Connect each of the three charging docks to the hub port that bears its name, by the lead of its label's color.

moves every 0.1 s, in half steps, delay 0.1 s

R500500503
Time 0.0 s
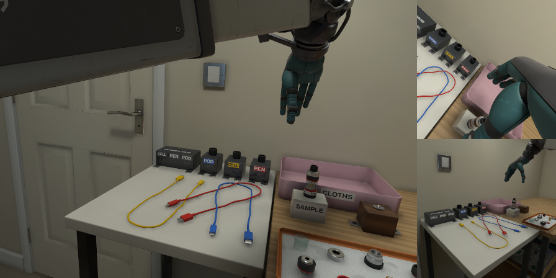C512 R543513391500600500520499598093t515490622i521603619m504605623r487605619l472601598e523470347

Rm500499500
Ri498500500m500485501r500493502l500498501
Ri496500500m500461494r500464501l501481507
Ri495500500m501442477r501441485l504457503
Rm502447465r503438464l509439482
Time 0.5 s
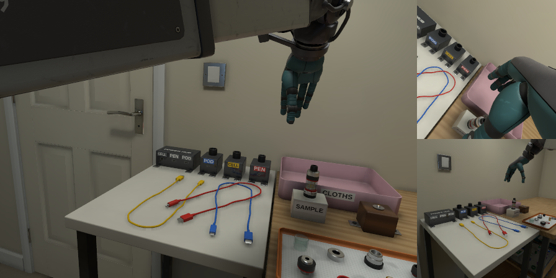C512 R543513391500600501520499598087t515490622i519603619m504580622r487585623l472592603e523470347

Rm502468470r505459461l509450468
Ri499500500r503483471
Rm501497493r501497489l503492483
Rr500499495l502498494
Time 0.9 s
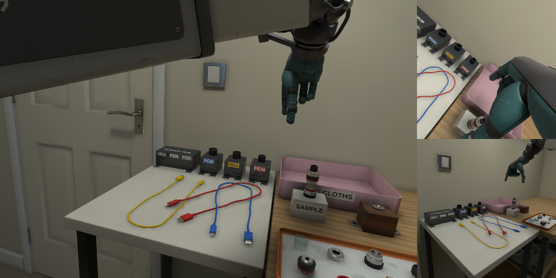C512 R543513391500600501520499598065t515490622i516603619m506537589r491532582l481534575e523470347

R500502500r500499497
Rr500499497l501500498e500500497
Re498498501
Re500498500
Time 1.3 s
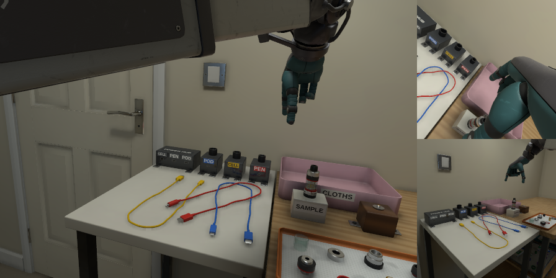C512 R543513391500600501520499598065t515490622i516603619m506537587r491532579l482533571e523470347

Re500498500
Re500496500
Re498494501
Re499496498
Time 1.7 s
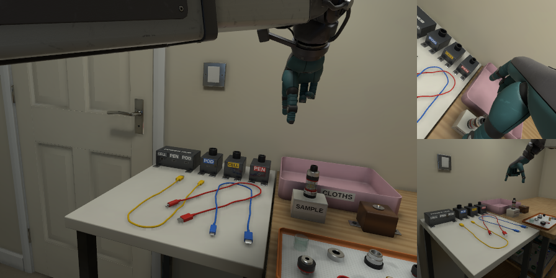C512 R544513391500600501520499598065t515490622i516603619m506537587r491532579l482533570e523468347

Re498496501
R500500503e499494498
Re500496500
R500498503
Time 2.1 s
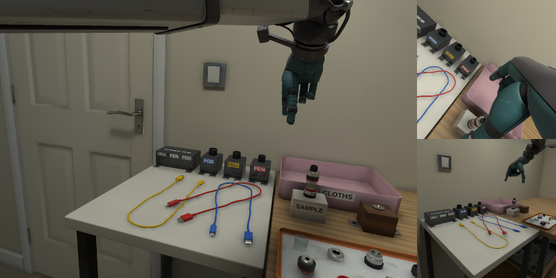C512 R544513391500600500520499598065t515490622i516603619m506537587r491532579l482533570e523467347

hold
hold
hold
hold
B503500500
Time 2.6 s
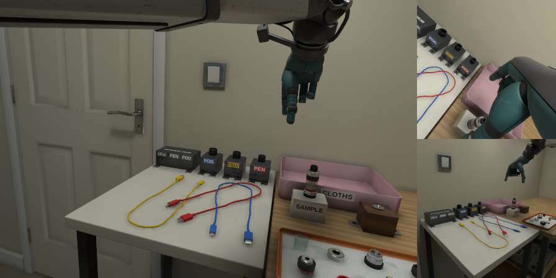C512 R543513391500600501520499598065t515490622i516603619m506537587r491532579l482533570e522467347

B512500500
B523500500
B528500500
B521500500
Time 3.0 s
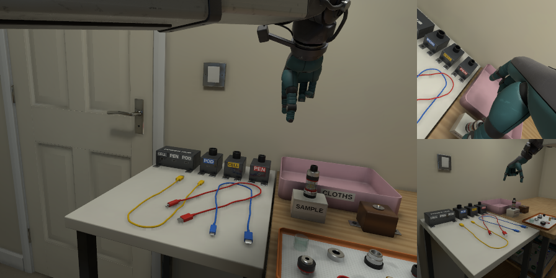C512 R544512395500600501520499598065t515490622i516603619m506537587r491532579l482533570e524467352

hold
R497494490
hold
hold
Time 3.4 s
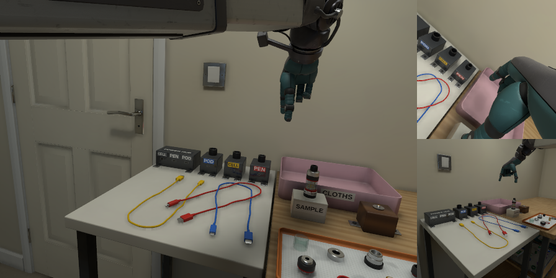C512 R546513401500600500520500598065t515490622i516603619m506537587r491532579l482533570e524467357

hold
hold
hold
hold
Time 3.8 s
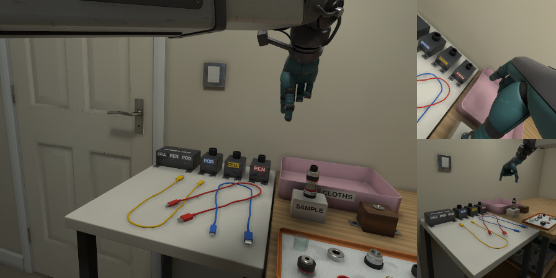C512 R545513401500600501520499598065t515490622i516603619m506537587r491532579l482533570e524467357

R492504506500514500500t500503500i500497501
R478512511498530501500t500507500i500494502
R457524523497542500500t500510500i499491502
R439534532497550500500t500511500i499490502
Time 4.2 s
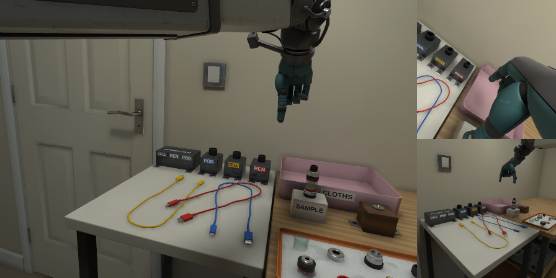C512 R542514402499600500534500594059t515495622i516599620m506537587r491532579l482533570e520468358

R420544541497556500500t500510497i499491498
R409548546498560501500t500511490i500491494
R404552548498560501500t500510487i500491489
R404554548498560501500t501509488i502490486
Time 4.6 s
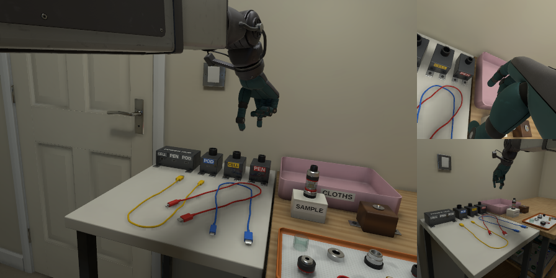C512 R525524411498600499570502572038t515509617i515587618m506537587r491532579l482533570e497475367

R405556547498558501500t501509492i502490490
R408554547498558501500t501510494i502490494
R408556547500558503500t501510496i501490498
R408558547500558503500t500505498i500497498r500499499
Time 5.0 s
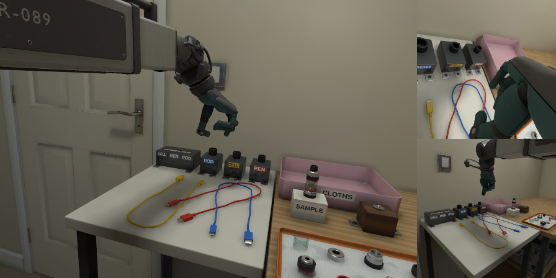C512 R504536420497600499593503536021t516520606i517575606m506537587r491532579l482533570e474485382

R409558546500558503500t501513496i502488495m500498497r500499496l501499498
R413560544501560504500t500501500i500498500m499500500r500500499l500500501
R426556538501556504500t500501499i500498500l500500501
R441550532500550503500t501508497i501491497m500500498r500499497l501500499
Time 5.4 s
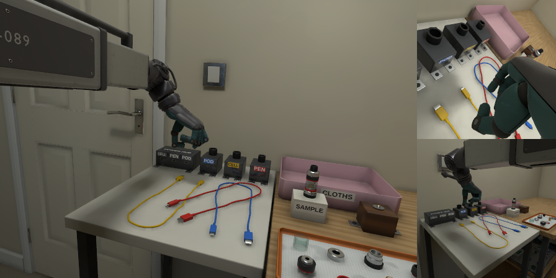C512 R484549430495600501600505493008t517528603i518566603m506536585r491531577l482532570e455495401

R460540520500540503500t500499500i499502501m500500501r500500501l501500501
R478528511500530503500t500498501i499503502
R492516506500516503500t500494502r500500501
hold
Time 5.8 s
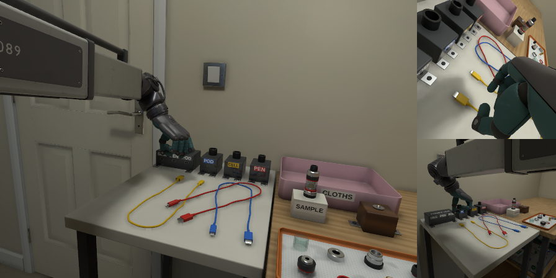C512 R476557434494600502594506467009t517528603i518568605m506536586r491531578l482532570e448502413

Ri500501500
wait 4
R503500500
hold
hold
hold
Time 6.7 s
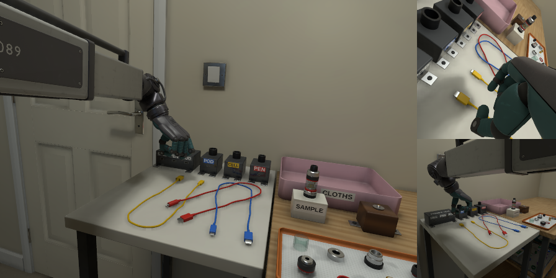C512 R476557434494600502594507466011t517526604i518569605m506536587r492531578l482532571e448503414

R506530505
R512560509500502500500
R513576510
R509574506
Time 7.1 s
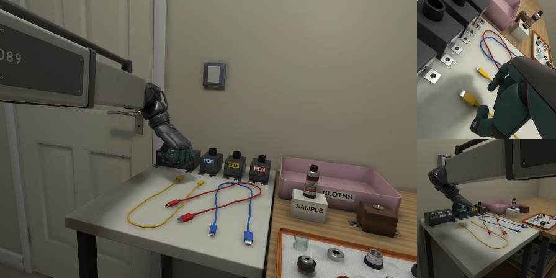C512 R478565435494600502594507465011t517526604i518569605m506536587r492531578l482532571e449508415

R505560504
R503540500
R501520502
hold
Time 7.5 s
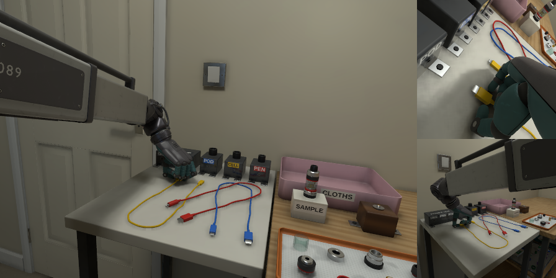C512 R479575435494600503594506465011t517526604i518567603m506536587r492531578l482532571e451519416

R500512503500500503500i499503503
Ri499503504
Rt500502500i499503504
R497510502t500505500i500499503
hold
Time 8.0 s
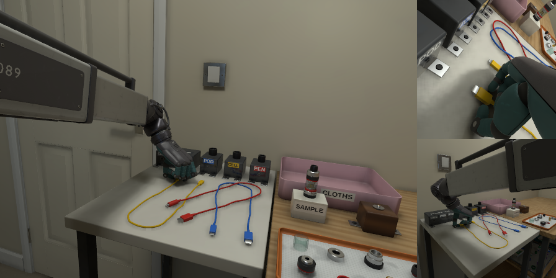C512 R479575435494600503593506465010t517526604i518567602m506536587r492531578l482532571e451519416

Rt500504500
Rt500503500i500498502
hold
Rt500502500i500498502
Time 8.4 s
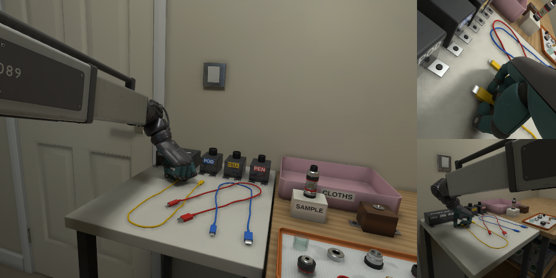C512 R479575435494600503593506465004t517531604i519565602m506536587r492531578l482532571e451519416

Rt500502500i500498502
Ri499503503
Rt500500499i499501502m500500499r500500499l500500499
Rt501502498i500499501m500499496r500499496l501500497
